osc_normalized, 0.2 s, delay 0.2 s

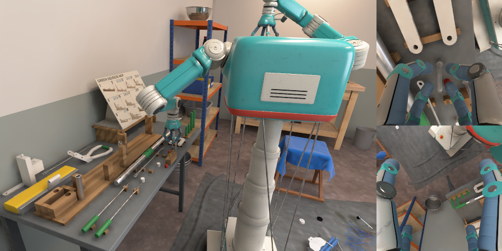R 290 23 579, 0 0 -100, 0 100 0, 126, tips 0 -73 123, 72 0 123, 0 72 123, -72 0 123. L 154 463 58, 0 0 -100, 29 -96 0, 28, tips 0 21 123, 21 0 123, 0 -21 123, -21 0 123. Base. Camera -920 296 584, 93 7 -37, 9 -99 4

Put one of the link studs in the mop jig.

[0.000, 0.000, 0.000, 0.000, 0.000, 0.000, -1.00, 0.000, 0.000, 0.000, 0.000, 0.000, 0.000, 0.000, 0.000, 0.000, 0.000, 0.000, 0.000, 0.000, 0.000, 0.000, 0.000, 0.000, 0.000, 0.63, 0.000, -0.025, 0.000, -0.024, 0.000, 0.000, 0.000, 0.024, 0.000, 0.030, 0.000, 0.000, 0.000, 0.000, 0.000]
